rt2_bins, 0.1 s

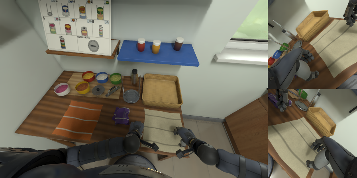R 311 -233 66, -1 -1 -100, 96 28 -1, 47, tips 15 16 124, 21 77 125, 4 77 125, -12 78 121, -28 80 110. L 312 4 72, -1 1 -100, -99 14 1, 45, tips 15 -17 124, 21 -77 125, 4 -77 126, -13 -78 122, -28 -80 110. Base. Head 8 52. Camera 124 10 751, 61 9 -79, 14 -99 0

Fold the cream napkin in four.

0 124 121 126 127 128 120 133 128 129 128 128 128 128 128 128 128 128 128 128 128 128 128 126 121 123 128 128 128 135 128 128 128 128 128 128 128 128 128 128 128 128 128 128 128 128 128 128 128 128
